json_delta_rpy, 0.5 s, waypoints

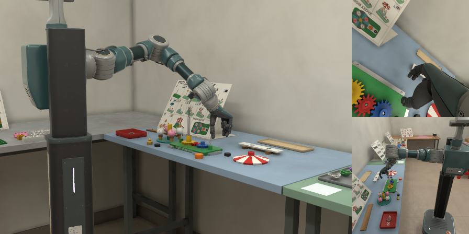R 8 -673 70, 0 0 -100, 23 -97 0, 56, tips 15 11 125, 24 82 126, 6 82 125, -10 40 66, -22 39 60. Base. Camera -1556 307 424, 89 -44 -15, -44 -90 0

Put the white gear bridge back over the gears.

{"arm": {"position": {"x": -90.4, "y": -154.0, "z": -22.4}, "rotation": {"roll": 0.0, "pitch": -0.3, "yaw": 0.6}, "grip": 0.59, "thumb": {"thumb_x": -0.2, "thumb_y": 0.1, "thumb_z": 0.0}, "index": {"index_x": 0.0, "index_y": 0.1, "index_z": 0.0}, "middle": {"middle_x": 0.5, "middle_y": 0.4, "middle_z": 0.0}, "ring": {"ring_x": -0.1, "ring_y": 0.2, "ring_z": -0.5}, "little": {"little_x": 0.2, "little_y": 0.0, "little_z": 0.0}}, "base": {"forward": -0.1, "left": 0.1, "turn_left": 0.0}}
